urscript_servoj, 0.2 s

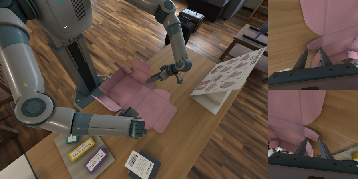R joints 72 27 -96 65 111 -92 32, 566 -180 32, -57 18 -80, -1 -98 -22, 50. L joints 74 24 -99 64 114 -90 31, 568 159 31, -57 -17 -80, -1 -98 22, 50. Torso joints 769. Base. Camera 785 -344 740, -31 43 -85, 79 61 2
servoj([1.2563, 0.4706, -1.6717, 1.1271, 1.9444, -1.6079, 0.5555]) # right
rq_move(155) # right
servoj([1.2874, 0.4261, -1.7365, 1.1134, 1.9855, -1.5756, 0.5484]) # left
rq_move(155) # left
set_torso([0.769])
set_base([0.000, 0.000, 0.0000])

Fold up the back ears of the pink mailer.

servoj([1.2387, 0.4842, -1.6515, 1.1257, 1.9826, -1.5768, 0.4940]) # right
servoj([1.2631, 0.4386, -1.7040, 1.1007, 2.0211, -1.5560, 0.4911]) # left
set_torso([0.770])
